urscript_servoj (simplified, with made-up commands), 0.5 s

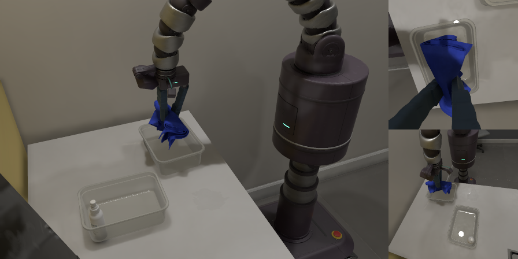R joints 16 14 -14 22 15 15 82, 562 -84 166, 0 -17 -98, 100 5 -1, 18. Torso joints 229. Camera 836 926 835, -29 -77 -57, -93 36 -2
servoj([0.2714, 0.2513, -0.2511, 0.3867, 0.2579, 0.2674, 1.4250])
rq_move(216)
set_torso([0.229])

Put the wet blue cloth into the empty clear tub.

servoj([0.2836, 0.2834, -0.2661, 0.3853, 0.2577, 0.2392, 1.4693])
rq_move(255)
